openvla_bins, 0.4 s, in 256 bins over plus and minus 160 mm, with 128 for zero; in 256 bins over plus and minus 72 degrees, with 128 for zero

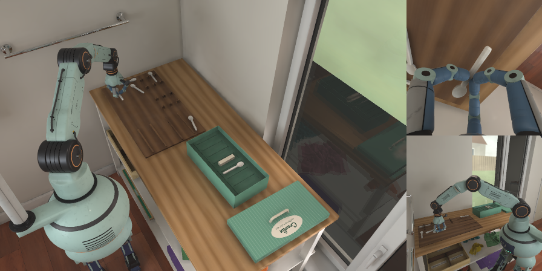R -461 -220 1844, 1 67 74, -85 40 -36, 5, tips 0 -17 133, 5 4 132, -7 4 133. Base. Camera 1274, 0 -68 -73

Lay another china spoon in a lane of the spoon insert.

186 159 87 128 140 141 0 128 128 128 128 128 128 128 128 128 128 128 128
